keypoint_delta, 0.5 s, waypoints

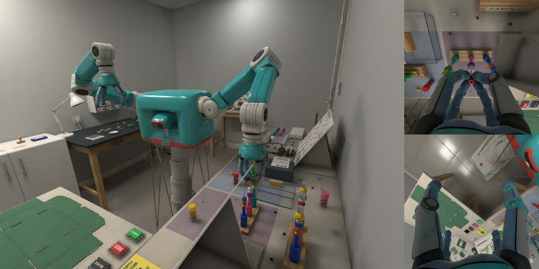R -405 98 857, 0 100 0, 85 0 -53, 126, tips 0 -73 123, 72 0 123, 0 72 123, -72 0 123. L 149 329 563, -1 100 -1, 24 -1 -97, 11, tips 0 11 123, 12 0 123, 0 -13 123, -13 0 123. Base. Camera 496, -1 29 96, 100 5 0

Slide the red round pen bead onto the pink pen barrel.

R500500500 L499525502498501510503501489t500494497i490500495m500510494r509500496 B500500500
